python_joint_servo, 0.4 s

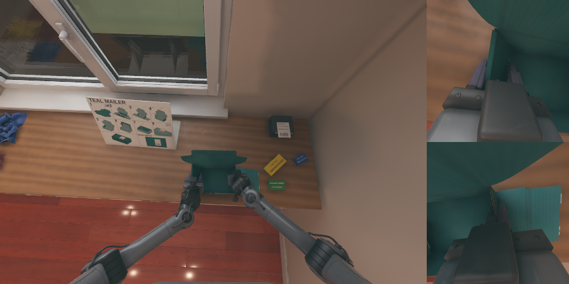R joints 3 18 -51 75 7 -48 47, 399 -117 760, 41 1 -91, 2 -100 0, 7. L joints -1 15 -59 72 33 -32 35, 387 99 766, 65 0 -76, -2 -100 -1, 47. Torso joints 697. Base. Head 0 69. Camera 216 1 1724, 36 0 -93, 0 -100 0
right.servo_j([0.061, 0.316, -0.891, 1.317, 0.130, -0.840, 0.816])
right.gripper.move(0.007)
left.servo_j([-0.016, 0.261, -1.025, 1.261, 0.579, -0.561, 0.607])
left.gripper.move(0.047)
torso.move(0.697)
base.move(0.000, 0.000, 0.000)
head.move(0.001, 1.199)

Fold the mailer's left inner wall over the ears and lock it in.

right.servo_j([0.058, 0.316, -0.883, 1.307, 0.125, -0.836, 0.823])
right.gripper.move(0.001)
left.servo_j([-0.014, 0.249, -1.033, 1.225, 0.590, -0.518, 0.620])
left.gripper.move(0.046)
torso.move(0.696)
head.move(0.003, 1.199)
